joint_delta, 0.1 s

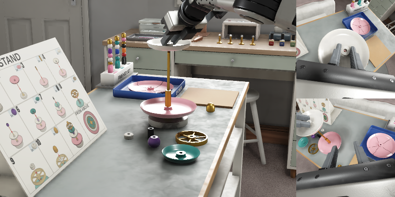R joints 110 78 -91 108 -78 56 -3, 505 -296 270, 64 42 -64, 55 -83 0, 42. L joints 113 14 -104 85 -90 38 30, 555 -102 251, 50 -58 -64, -76 -65 0, 23. Torso joints 343. Base. Camera 352 1195 484, 19 -94 -30, -98 -20 0

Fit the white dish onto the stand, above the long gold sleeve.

L496500495504490494508489 B500500500
